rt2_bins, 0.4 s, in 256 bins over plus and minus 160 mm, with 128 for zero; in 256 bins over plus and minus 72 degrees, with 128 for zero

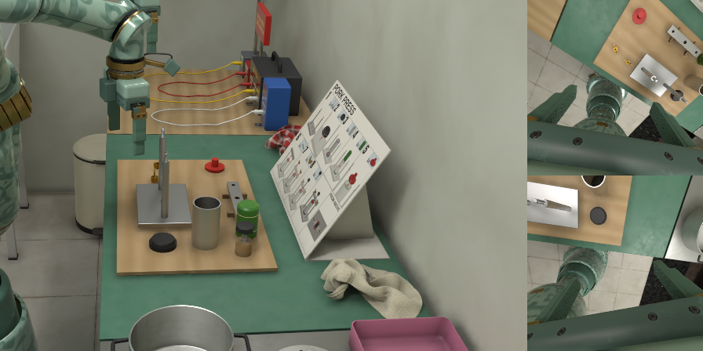R 278 -365 299, 0 0 -100, 0 -100 0, 110. L 462 8 356, 0 0 -100, 0 -100 0, 110. Base. Camera -197 -1569 875, 49 75 -45, 86 -51 8

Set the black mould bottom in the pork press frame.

0 128 128 128 128 128 128 0 128 128 128 128 128 128 0 129 80 117
